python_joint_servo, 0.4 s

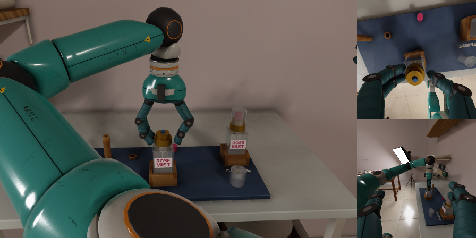R joints 79 38 13 106 117 -86 66, 456 -84 322, -14 99 -7, 99 14 2, 126, tips 0 -75 146, 12 74 147, -12 74 147. L joints 111 85 -60 103 -77 102 -43, 507 300 125, 0 0 -100, 1 -100 0, 43, tips 0 30 145, 12 -30 146, -12 -30 146. Torso joints 333. Base. Camera -45 196 430, 90 12 -42, 14 -99 2
right.servo_j([1.378, 0.665, 0.226, 1.853, 2.046, -1.494, 1.147])
right.gripper.move(0.126)
right.move_thumb(0.000, -0.075, 0.146)
right.move_index(0.012, 0.074, 0.147)
right.move_middle(-0.012, 0.074, 0.147)
left.servo_j([1.937, 1.477, -1.042, 1.791, -1.349, 1.784, -0.749])
left.gripper.move(0.043)
left.move_thumb(0.000, 0.030, 0.145)
left.move_index(0.012, -0.030, 0.146)
left.move_middle(-0.012, -0.030, 0.146)
torso.move(0.333)
base.move(0.000, 0.000, 0.000)

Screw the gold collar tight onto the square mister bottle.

right.servo_j([1.382, 0.666, 0.225, 1.852, 2.046, -1.493, 1.150])
left.servo_j([1.995, 1.488, -1.113, 1.786, -1.336, 1.760, 0.128])
left.move_index(0.012, -0.029, 0.146)
torso.move(0.332)
